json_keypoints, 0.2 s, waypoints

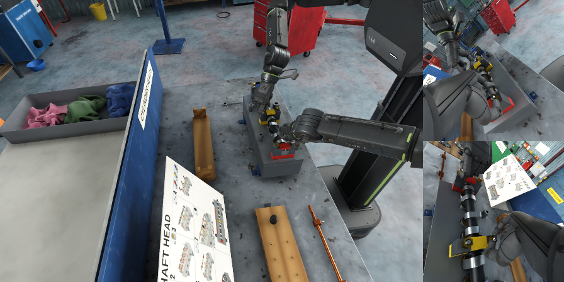R 498 1 178, -2 -2 -100, 68 74 -3, 3, tips 14 28 90, 15 51 92, 6 37 53, -8 35 48, -18 34 43. L 448 180 179, 0 1 -100, -3 100 1, 3, tips 15 -28 90, 15 -50 92, 6 -37 53, -8 -34 49, -18 -34 44. Base. Camera 710 674 773, 0 -68 -73, -99 9 -9
{"right": {"points": [500.2, 2.7, 297.8, 490.2, -7.8, 178.2, 505.7, 9.0, 177.6], "thumb": [14.0, 28.3, 89.7], "index": [15.1, 50.5, 92.0], "middle": [5.5, 37.1, 52.9], "ring": [-8.0, 34.7, 48.0], "little": [-17.9, 34.5, 43.1]}, "left": {"points": [448.0, 178.0, 298.5, 448.1, 191.2, 178.7, 448.7, 168.2, 178.3], "thumb": [15.4, -27.9, 90.2], "index": [15.4, -49.9, 91.6], "middle": [5.6, -37.2, 53.3], "ring": [-8.3, -34.4, 48.5], "little": [-18.1, -34.2, 43.9]}, "base": [0.0, 0.0, 0.000]}

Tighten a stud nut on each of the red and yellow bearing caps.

{"right": {"points": [499.2, 0.0, 300.2, 489.3, -2.5, 180.2, 508.7, 2.5, 180.2], "thumb": [15.0, 30.3, 88.7], "index": [16.1, 45.5, 90.0], "middle": [5.6, 37.3, 52.7], "ring": [-8.0, 34.8, 48.0], "little": [-17.6, 34.5, 42.9]}, "left": {"points": [447.6, 176.9, 299.8, 453.2, 185.4, 179.8, 442.8, 168.3, 179.8], "thumb": [16.0, -29.5, 89.0], "index": [15.4, -46.9, 90.6], "middle": [5.6, -37.6, 54.0], "ring": [-8.3, -34.7, 48.3], "little": [-17.8, -34.2, 43.8]}, "base": [0.2, 0.1, 0.000]}
